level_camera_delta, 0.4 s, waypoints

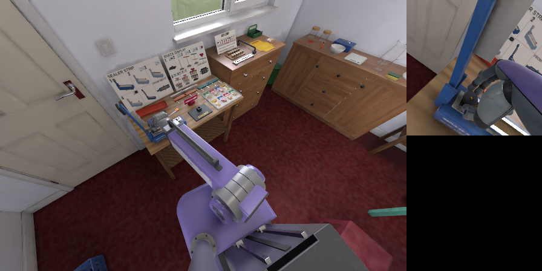R -330 742 524, -11 99 -5, -66 -4 75, 27, tips 17 26 121, 24 67 122, 7 68 122, -8 30 71, -17 30 61. Base. Camera 831, 0 84 55, 100 0 0

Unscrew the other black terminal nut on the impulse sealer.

R498499499502581499501t498498501i500500501m500497501r499502506l499502510 B500500500
